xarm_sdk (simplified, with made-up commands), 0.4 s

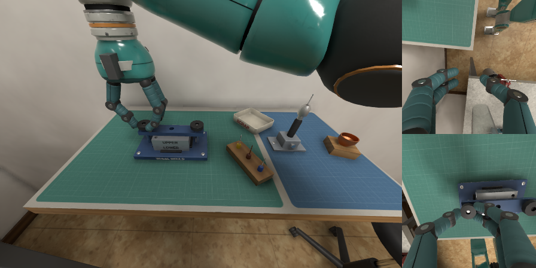R 430 123 72, -2 1 -100, -3 -100 -1, 20, tips 0 -22 145, 12 16 146, -12 14 147. L 295 338 131, 0 0 -100, -100 -2 0, 38, tips 0 28 145, 12 -27 147, -12 -27 147. Base. Head 0 40. Camera 192 0 239, 76 0 -64, 0 -100 0
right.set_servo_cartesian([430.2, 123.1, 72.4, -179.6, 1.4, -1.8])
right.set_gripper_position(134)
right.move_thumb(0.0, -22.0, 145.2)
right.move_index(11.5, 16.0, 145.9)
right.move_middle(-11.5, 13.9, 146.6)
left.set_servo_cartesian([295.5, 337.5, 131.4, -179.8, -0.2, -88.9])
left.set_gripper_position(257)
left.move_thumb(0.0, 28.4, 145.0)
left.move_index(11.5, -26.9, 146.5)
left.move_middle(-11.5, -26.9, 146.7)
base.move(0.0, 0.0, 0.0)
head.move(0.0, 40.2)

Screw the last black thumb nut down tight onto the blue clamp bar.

right.set_servo_cartesian([429.8, 123.2, 72.3, -179.6, 1.4, -1.8])
right.set_gripper_position(34)
right.move_thumb(0.0, -7.3, 140.2)
right.move_index(11.5, 6.8, 143.0)
right.move_middle(-11.5, 2.3, 142.4)
left.set_servo_cartesian([296.1, 337.6, 131.4, -179.8, -0.2, -88.9])
left.set_gripper_position(258)
left.move_thumb(0.0, 28.1, 145.0)
left.move_index(11.5, -27.0, 146.4)
left.move_middle(-11.5, -26.9, 146.6)
base.move(0.1, 0.0, 0.0)
